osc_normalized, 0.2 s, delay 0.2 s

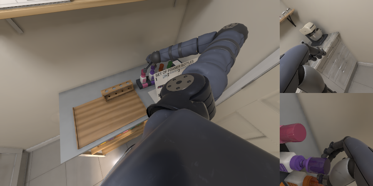R 376 -638 206, -14 -55 -82, 96 -28 2, 31, tips 15 22 124, 24 69 125, 7 68 125, -10 43 56, -22 41 51. L 429 420 391, 32 11 -94, -88 -32 -34, 96, tips 15 12 123, 21 -106 124, 4 -106 125, -13 -107 122, -28 -104 102. Base. Head -54 55. Camera 92 -58 705, 34 -46 -82, -81 -59 0

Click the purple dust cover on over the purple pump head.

[-0.003, 0.003, -0.028, -0.017, -0.021, -0.001, 0.66, 0.000, 0.000, 0.000, 0.000, 0.000, 0.000, 0.000, 0.000, 0.000, 0.000, 0.000, 0.000, 0.000, 0.000, 0.000, 0.000, 0.000, 0.000, 0.000, 0.000, 0.000, -1.00, 0.000, 0.000, 0.000, 0.000, 0.000, 0.000, 0.000, 0.000, 0.000, 0.000, 0.000, 0.000, 0.000, 0.000, 0.000, 0.000, 0.000, 0.000, 0.000, 0.000]
